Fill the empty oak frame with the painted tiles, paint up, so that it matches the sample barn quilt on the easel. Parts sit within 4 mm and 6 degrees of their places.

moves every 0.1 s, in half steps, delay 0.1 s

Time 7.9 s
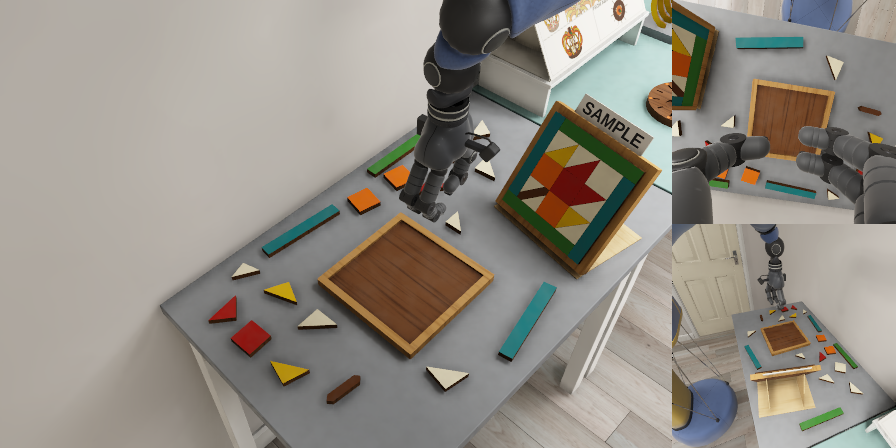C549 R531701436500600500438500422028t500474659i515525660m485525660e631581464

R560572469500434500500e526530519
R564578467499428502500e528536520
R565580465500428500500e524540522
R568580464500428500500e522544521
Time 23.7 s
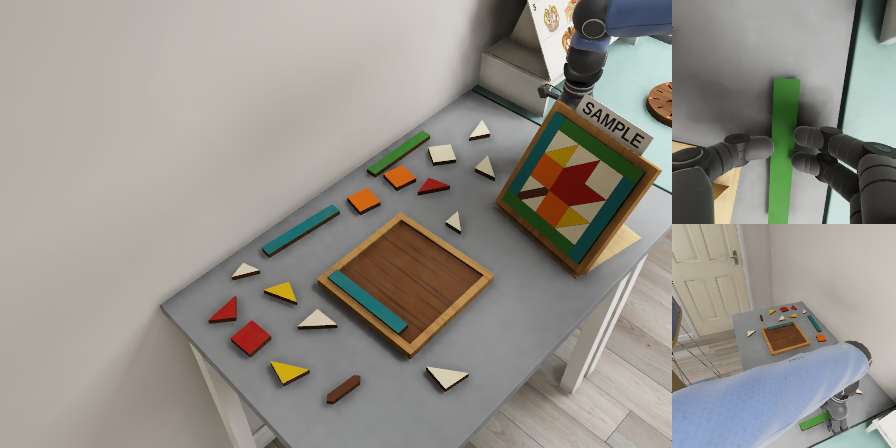C549 R613761529500600501574499568019t500478659i515519660m485519660e698634472

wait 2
R499490497
R499484497
R499480497
R498480499
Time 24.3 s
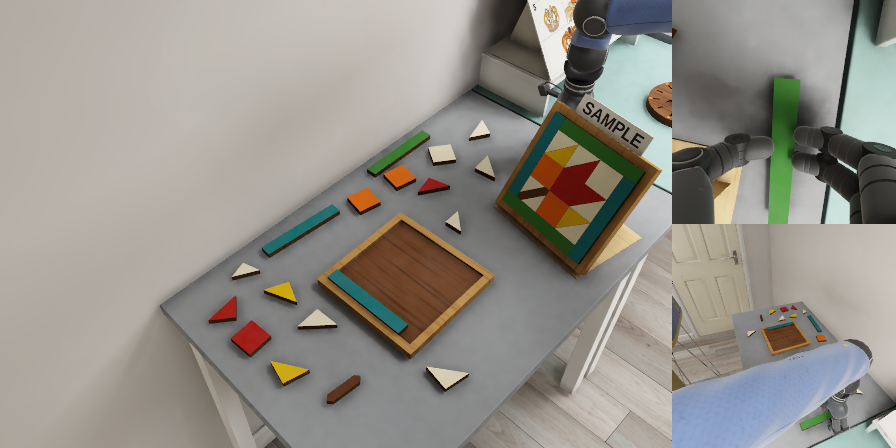C549 R613759529500600501574500568019t500478659i515519660m485519660e699634472

R484478505500506500500
R468478512498514499500
R450474520498522499500
R434468525500528500500
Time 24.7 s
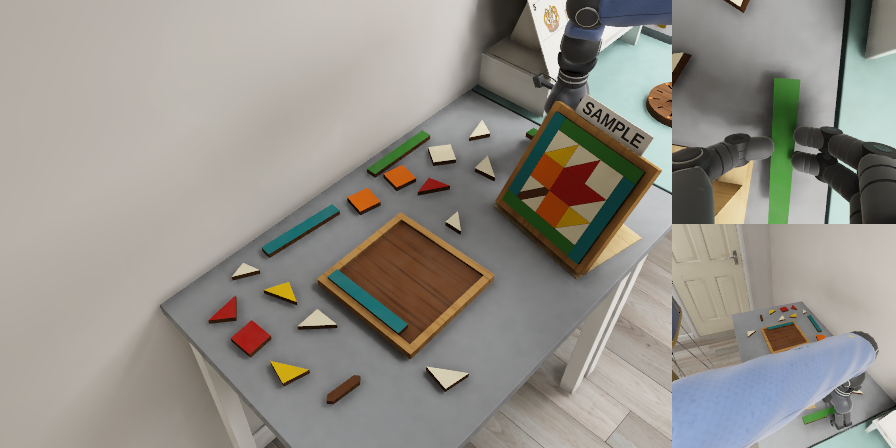C549 R608755531500600500579500562019t500478659i515519660m485519660e695632473

R421466523501534498500
R413468516501542498500e413490521
R401472505500548500500e410492519
R399478492500550500500
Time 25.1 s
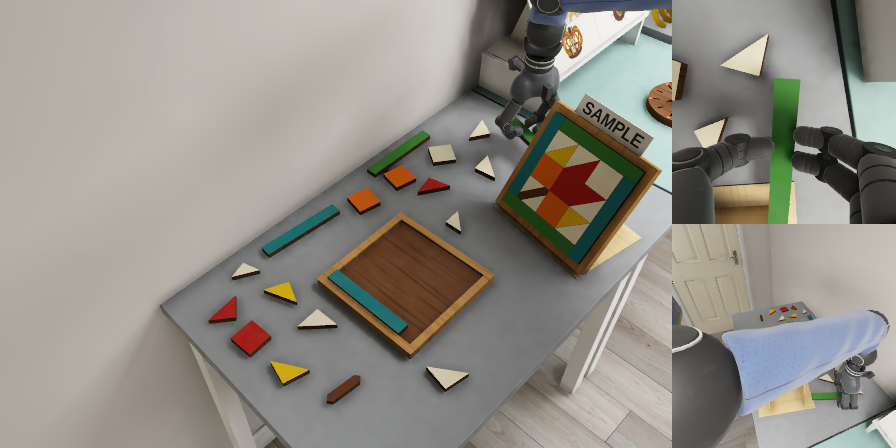C549 R590749536500600500593500537019t500478659i515519660m485519660e679630478

R402482476503548499500
R413484459503544499500
R424486440500538500500
R430488427499534502500e457500504
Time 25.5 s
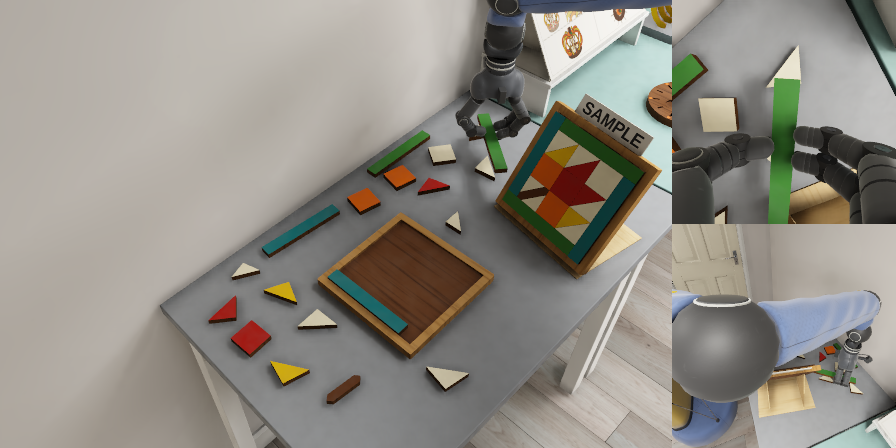C549 R569746530501600500600499502019t500478659i515519660m485519660e663629480

R438490413499530502500e466480500
R446492407500526500500e470484500
R454494402500524500500e477496501
R462498399499524502500e481504501
